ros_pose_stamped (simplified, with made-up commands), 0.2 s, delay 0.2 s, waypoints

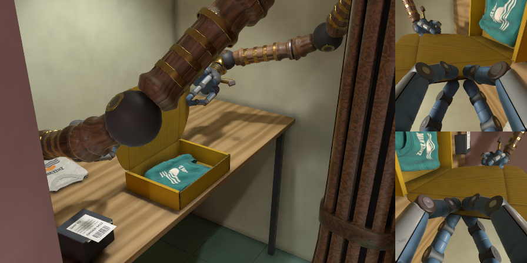R 649 -28 224, -16 94 -31, 66 33 67, 9, tips 0 -14 179, 15 0 179, 0 14 179, -14 0 179. L 585 358 224, 16 -94 -31, -73 10 -67, 16, tips 0 17 179, 18 -2 179, 0 -18 179, -18 0 179. Base. Camera -461 1039 829, 64 -64 -43, -71 -70 -1
right_pose: {position: {x: 0.6494, y: -0.0278, z: 0.2238}, orientation: {x: -0.248, y: -0.770, z: -0.523, w: 0.270}}
right_gripper: {position: 0.0091}
right_thumb: {thumb_x: 0.0000, thumb_y: -0.0144, thumb_z: 0.1788}
right_index: {index_x: 0.0150, index_y: 0.0001, index_z: 0.1794}
right_middle: {middle_x: 0.0003, middle_y: 0.0144, middle_z: 0.1789}
right_ring: {ring_x: -0.0143, ring_y: 0.0003, ring_z: 0.1794}
left_pose: {position: {x: 0.5852, y: 0.3579, z: 0.2243}, orientation: {x: 0.371, y: -0.718, z: 0.561, w: 0.179}}
left_gripper: {position: 0.0155}
left_thumb: {thumb_x: 0.0000, thumb_y: 0.0174, thumb_z: 0.1790}
left_index: {index_x: 0.0175, index_y: -0.0015, index_z: 0.1785}
left_middle: {middle_x: 0.0002, middle_y: -0.0178, middle_z: 0.1786}
left_ring: {ring_x: -0.0184, ring_y: 0.0001, ring_z: 0.1793}
base: {forward: 0.0000, left: 0.0000, turn_left: 0.000}

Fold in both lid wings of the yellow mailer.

right_pose: {position: {x: 0.6621, y: -0.0267, z: 0.2241}, orientation: {x: -0.246, y: -0.773, z: -0.518, w: 0.271}}
right_gripper: {position: 0.0080}
right_thumb: {thumb_x: 0.0000, thumb_y: -0.0146, thumb_z: 0.1793}
right_index: {index_x: 0.0132, index_y: 0.0023, index_z: 0.1784}
right_middle: {middle_x: -0.0001, middle_y: 0.0136, middle_z: 0.1781}
right_ring: {ring_x: -0.0123, ring_y: -0.0028, ring_z: 0.1774}
left_pose: {position: {x: 0.5998, y: 0.3531, z: 0.2244}, orientation: {x: 0.374, y: -0.720, z: 0.556, w: 0.177}}
left_gripper: {position: 0.0154}
left_thumb: {thumb_x: 0.0000, thumb_y: 0.0175, thumb_z: 0.1790}
left_index: {index_x: 0.0177, index_y: -0.0004, index_z: 0.1785}
left_middle: {middle_x: 0.0003, middle_y: -0.0181, middle_z: 0.1787}
left_ring: {ring_x: -0.0179, ring_y: 0.0003, ring_z: 0.1784}
base: {forward: -0.0002, left: 0.0001, turn_left: 0.000}
